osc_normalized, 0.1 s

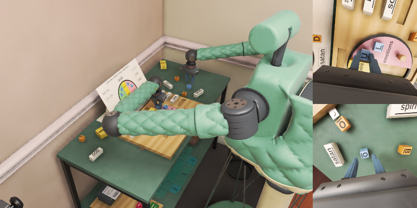R 717 -459 63, 0 0 -100, 99 -11 0, 40. L 713 -83 71, 3 -19 -98, -99 -15 0, 24. Base. Camera -178 1064 1236, 49 -61 -62, -79 -62 0

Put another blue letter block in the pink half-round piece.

[0.004, 0.008, 0.000, 0.000, 0.000, 0.000, 0.26, 0.002, 0.009, 0.000, 0.000, 0.000, 0.000, 1.00, 0.000, 0.000, 0.000]
